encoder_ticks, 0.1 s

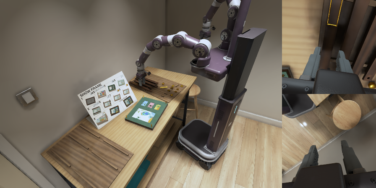R joints 18 -5 32 121 1 31 -98, 315 -268 317, 1 0 -100, 98 -18 1, 50. L joints 20 72 17 53 -1 37 -12, 533 359 66, 0 0 -100, 13 -99 0, 35. Torso joints 845. Base. Camera -460 1101 870, 65 -47 -60, -64 -77 -9
2250,1995,2409,3424,2056,2406,932,50,2272,2868,2244,2655,2042,2473,1914,35,845,0,0,2048

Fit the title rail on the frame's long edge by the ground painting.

2251,1994,2409,3425,2055,2406,932,50,2270,2981,2174,2535,2048,2544,1917,35,845,0,0,2048
